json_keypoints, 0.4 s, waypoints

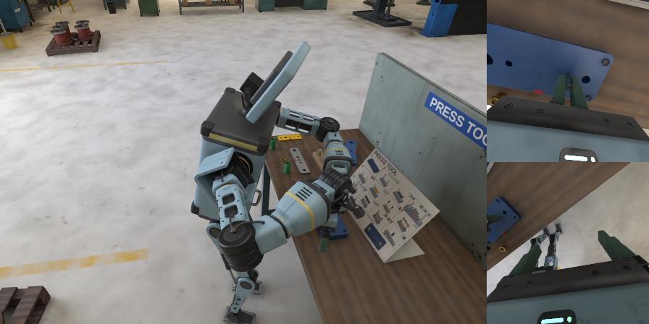R 345 -349 316, 0 1 -100, 0 -100 -1, 110. L 408 -19 60, 0 0 -100, 38 -93 0, 11. Base. Camera 250 -1042 1087, -18 78 -60, 97 23 0
{"right": {"points": [345.1, -350.1, 436.1, 345.3, -284.5, 316.5, 345.3, -414.5, 315.8]}, "left": {"points": [408.4, -19.3, 179.9, 414.0, -33.0, 59.8, 402.4, -4.7, 59.9]}, "base": [0.0, 0.0, 0.000]}

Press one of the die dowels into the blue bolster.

{"right": {"points": [344.0, -349.9, 437.1, 344.4, -284.3, 317.5, 344.3, -414.3, 316.8]}, "left": {"points": [407.8, -18.7, 178.9, 412.3, -28.3, 58.9, 404.7, -9.7, 58.8]}, "base": [-0.3, 0.1, 0.000]}
